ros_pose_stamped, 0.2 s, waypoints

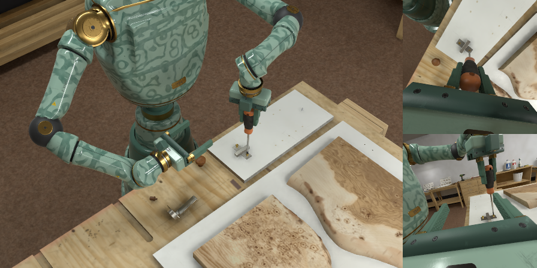R 394 -126 1063, 0 99 10, 100 0 1, 96. L 464 17 1083, 1 2 -100, 90 44 2, 31. Base. Camera 1263 -821 2274, -52 43 -74, 64 76 -1
right_pose: {position: {x: 0.3936, y: -0.1265, z: 1.0625}, orientation: {x: -0.472, y: -0.477, z: -0.525, w: 0.524}}
right_gripper: {position: 0.0956}
left_pose: {position: {x: 0.4644, y: 0.0173, z: 1.0833}, orientation: {x: -0.529, y: -0.848, z: -0.011, w: 0.002}}
left_gripper: {position: 0.0314}
base: {forward: 0.0000, left: 0.0000, turn_left: 0.000}

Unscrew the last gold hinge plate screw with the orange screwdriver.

right_pose: {position: {x: 0.3941, y: -0.1265, z: 1.0624}, orientation: {x: -0.472, y: -0.477, z: -0.525, w: 0.524}}
left_pose: {position: {x: 0.4649, y: 0.0174, z: 1.0874}, orientation: {x: -0.569, y: -0.822, z: -0.009, w: 0.000}}
left_gripper: {position: 0.0221}
base: {forward: 0.0001, left: -0.0002, turn_left: 0.000}
